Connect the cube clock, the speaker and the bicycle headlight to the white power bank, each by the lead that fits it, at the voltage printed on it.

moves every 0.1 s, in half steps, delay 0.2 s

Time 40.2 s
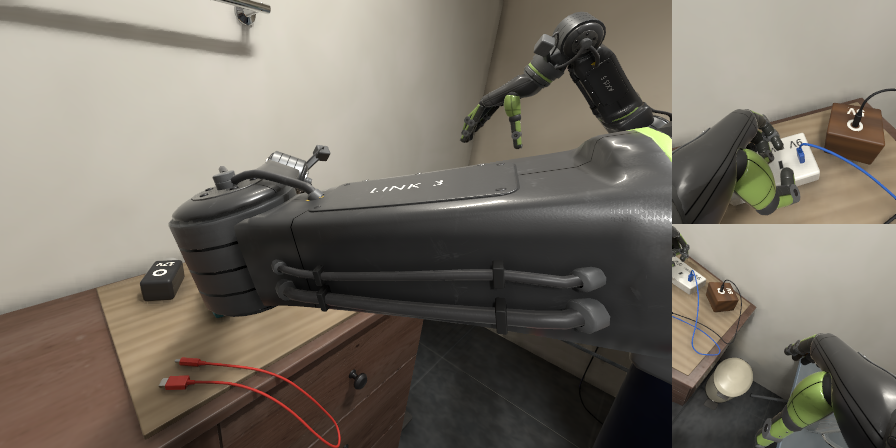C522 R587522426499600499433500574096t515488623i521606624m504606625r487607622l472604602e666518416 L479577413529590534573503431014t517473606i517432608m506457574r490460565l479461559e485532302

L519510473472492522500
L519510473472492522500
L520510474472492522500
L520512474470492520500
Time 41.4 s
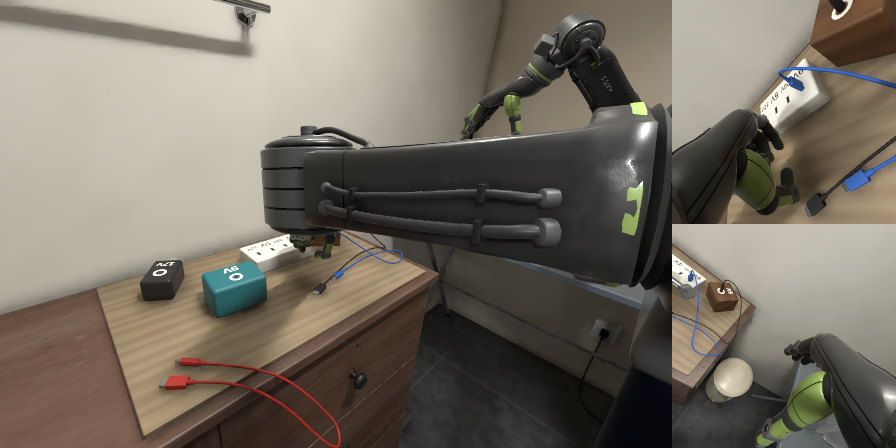C522 R587522426499600499433500574096t515488623i521606624m504606625r487607622l472604602e666518416 L490585394481594471584500445014t517473606i517432608m506457574r490460566l479461559e495525321

L518514474468492517500
L518514474469492516500
L516516475471492515500
L514514476473492514500
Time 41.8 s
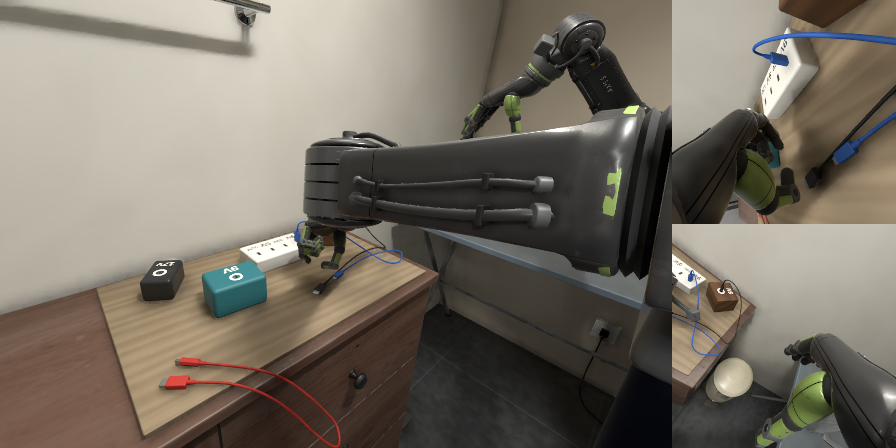C522 R587522426499600499433500574096t515488623i521606624m504606625r487607622l472604602e666518416 L493588388472581448587499451014t517473606i517432608m506457574r490460566l479461559e504526330

L511510479479494512500
L507504487486498508500
L502500493
hold
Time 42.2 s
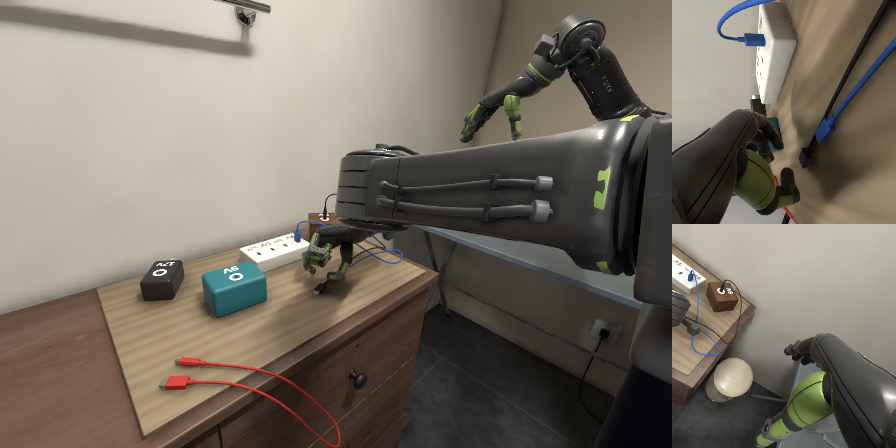C522 R587522426499600499433500574096t515488623i521606624m504606625r487607622l472604602e666518416 L496591383467567433590499456014t517473606i517432608m506457574r490460566l479461559e513530335

hold
hold
L500508497500496500500
L499516496
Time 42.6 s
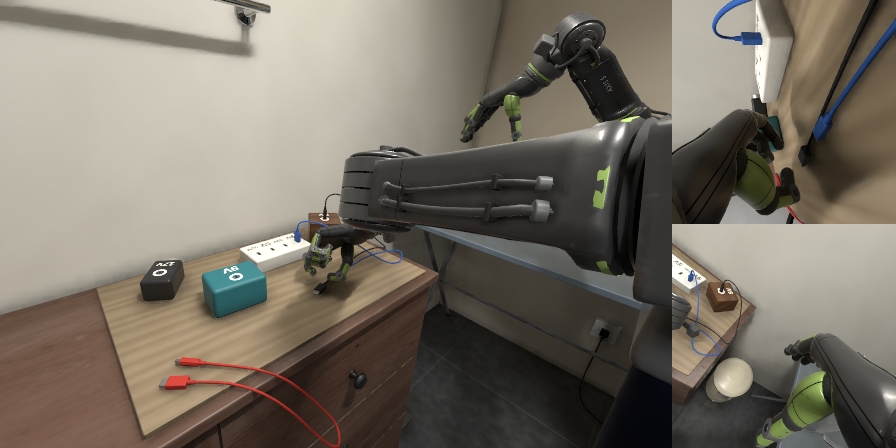C522 R587522426499600499433500574096t515488623i521606624m504606625r487607622l472604602e666518416 L496591383467565432590500456014t517473606i517432608m506457574r490460566l479461559e514530336

L499520496500496500500
L499520498
L500518497
L500514497
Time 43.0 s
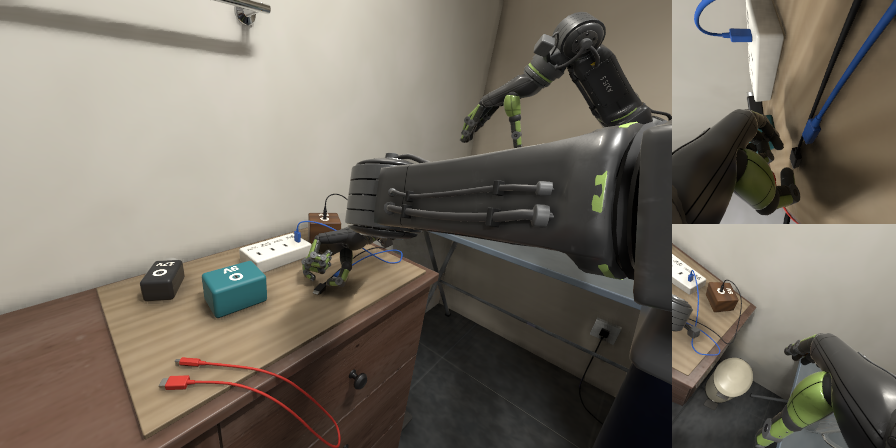C522 R587522426499600499433500574096t515488623i521606624m504606625r487607622l472604602e666518416 L496595383469565431591499459014t517473606i517432608m506457574r490460566l479461559e517532336

L500510497
L500506497e509516498
hold
hold
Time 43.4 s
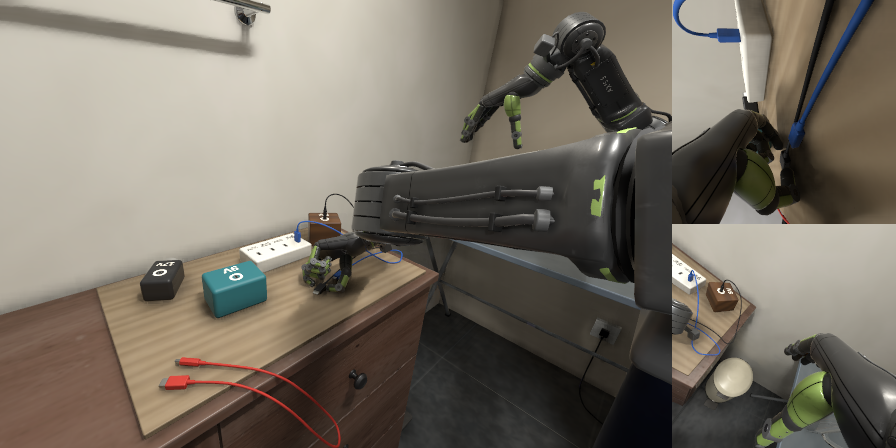C522 R587522426499600499433500574096t515488623i521606624m504606625r487607622l472604602e666518416 L496598383469565431591500459014t517473606i517432608m506457574r490460566l479461559e519534337

L500502497
Lt501495500i500505500
hold
Li501505500
Li501505500
